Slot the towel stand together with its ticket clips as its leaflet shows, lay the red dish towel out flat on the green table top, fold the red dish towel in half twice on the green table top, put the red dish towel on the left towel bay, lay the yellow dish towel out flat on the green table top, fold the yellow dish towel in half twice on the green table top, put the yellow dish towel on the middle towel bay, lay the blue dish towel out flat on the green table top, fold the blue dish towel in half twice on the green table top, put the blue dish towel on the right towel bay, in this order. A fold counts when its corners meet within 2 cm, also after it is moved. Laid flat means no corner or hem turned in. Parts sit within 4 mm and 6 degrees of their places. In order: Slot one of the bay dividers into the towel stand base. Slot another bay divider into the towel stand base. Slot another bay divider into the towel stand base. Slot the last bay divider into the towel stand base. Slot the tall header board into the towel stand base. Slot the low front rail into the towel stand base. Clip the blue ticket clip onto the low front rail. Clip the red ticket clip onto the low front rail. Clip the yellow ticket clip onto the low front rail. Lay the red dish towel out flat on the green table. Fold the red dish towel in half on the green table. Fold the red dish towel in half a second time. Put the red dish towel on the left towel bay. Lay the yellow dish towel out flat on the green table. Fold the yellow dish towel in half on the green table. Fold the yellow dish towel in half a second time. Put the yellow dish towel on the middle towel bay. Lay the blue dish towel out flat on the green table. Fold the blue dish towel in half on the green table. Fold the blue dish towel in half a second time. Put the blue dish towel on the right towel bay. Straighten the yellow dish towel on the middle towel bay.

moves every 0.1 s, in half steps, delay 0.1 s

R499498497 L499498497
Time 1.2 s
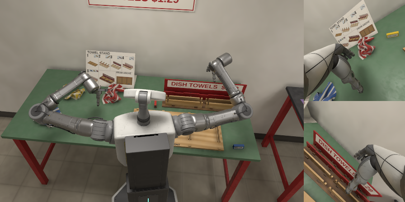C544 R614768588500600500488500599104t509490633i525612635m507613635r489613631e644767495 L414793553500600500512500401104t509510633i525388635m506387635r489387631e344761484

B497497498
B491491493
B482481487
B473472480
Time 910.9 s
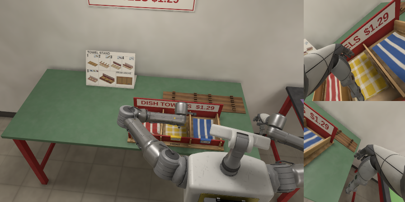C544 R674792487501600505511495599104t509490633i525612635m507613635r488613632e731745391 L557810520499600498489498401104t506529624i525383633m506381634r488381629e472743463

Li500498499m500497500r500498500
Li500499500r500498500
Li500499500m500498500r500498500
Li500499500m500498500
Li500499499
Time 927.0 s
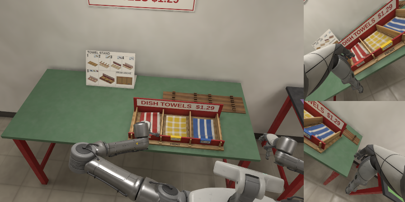C544 R670792444501600505510495599104t509490633i525612635m507613635r488613632e727745352 L498792468501600505489505401104t509510633i524390636m506387635r489387631e431720385

B466500500
B479500500
hold
hold
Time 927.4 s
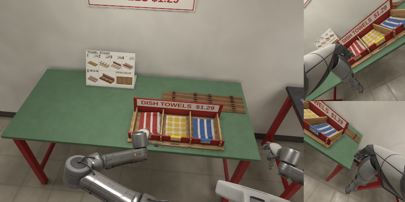C544 R668792431501600505510495599104t509490633i525612635m507613635r488613632e725745337 L497792455501600505489505401104t509510633i524390636m506387635r489387631e430720370

hold
R499498497
hold
hold
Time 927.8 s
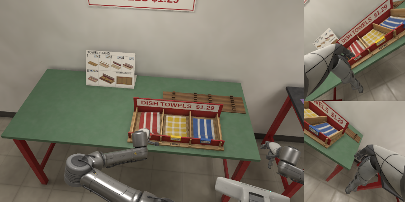C544 R668793433501600505510495599104t509490633i525612635m507613635r488613632e725745337 L497793456501600505489505401104t509510633i524390636m506387635r489387631e430720370

hold
hold
hold
hold
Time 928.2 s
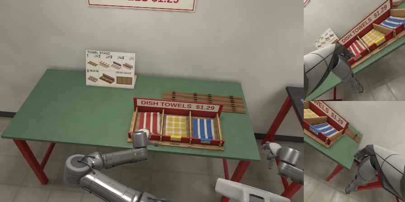C544 R668792432501600505510495599104t509490633i525612635m507613635r488613632e725745337 L497793456501600505489505401104t509510633i524390636m506387635r489387631e430720369

hold
hold
hold
hold
